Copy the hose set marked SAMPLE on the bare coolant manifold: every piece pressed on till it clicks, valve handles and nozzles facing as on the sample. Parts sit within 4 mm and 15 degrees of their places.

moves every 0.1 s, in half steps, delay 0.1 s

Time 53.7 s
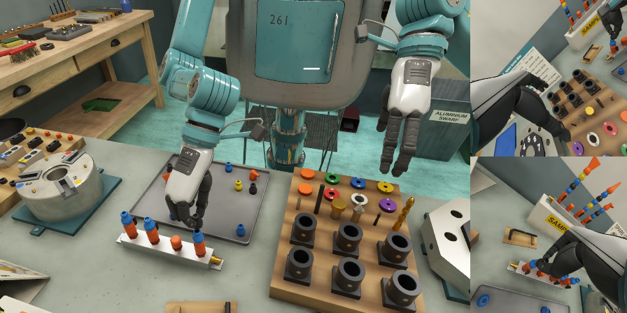C540 R479604324500600501448501415002t515533624i516556625m507544565e464572411 L560576339500600500528500596096t515512623i521394624m504394625e630564376

R500502496
hold
hold
R498514501
R497528499
R498532501
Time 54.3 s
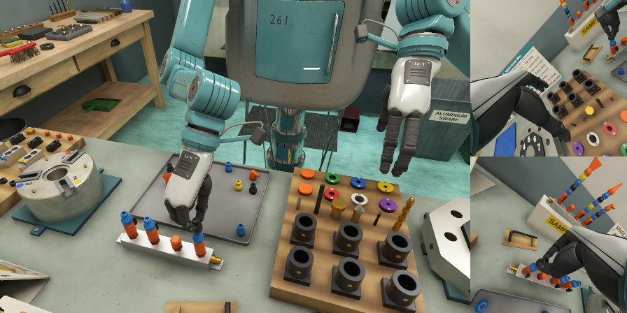C540 R479605323500600500448500414002t515533624i516556625m507544563e464572410 L560576339500600500528500596096t515512623i521394624m504394625e630564376

R499528503
R498532505
R497542508
R497544508t501512496i502488495m500501500
Rt501506499i501493498m500501501
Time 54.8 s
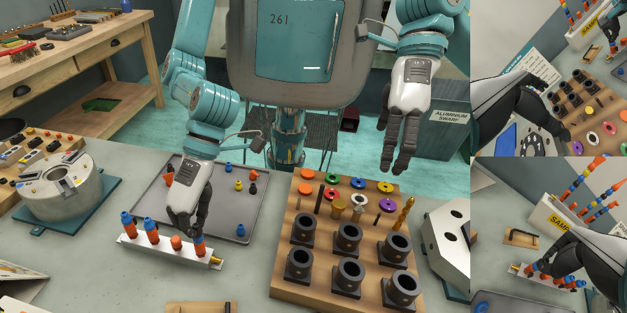C540 R479609322500600498448498414002t515533624i516556625m507544563e465573412 L561576340500600500528500596096t515512623i521394624m504394625e630563376

Rt501505499i501495499m500500503
hold
R497538508t501504499i501496499
R498524505t500502500i500498499m500500499
R498510501t500499500i500500499m500500498e495496498
